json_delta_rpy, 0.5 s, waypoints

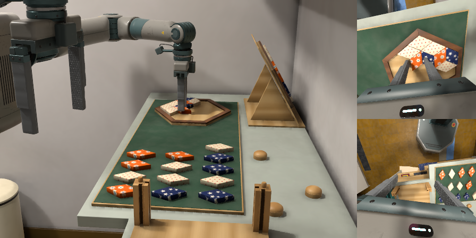R 475 -216 263, 0 0 -100, 0 100 0, 128. L 405 585 44, -1 0 -100, -25 97 0, 52. Base. Camera 940 -812 500, -35 88 -32, 93 37 0

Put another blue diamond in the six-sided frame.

{"right": {"position": {"x": 0.0, "y": -0.1, "z": 0.0}, "rotation": {"roll": -0.1, "pitch": 0.0, "yaw": 0.0}}, "left": {"position": {"x": 8.8, "y": -12.9, "z": 13.7}, "rotation": {"roll": 0.1, "pitch": -0.2, "yaw": 0.5}}, "base": {"forward": 0.1, "left": 0.4, "turn_left": 0.0}}
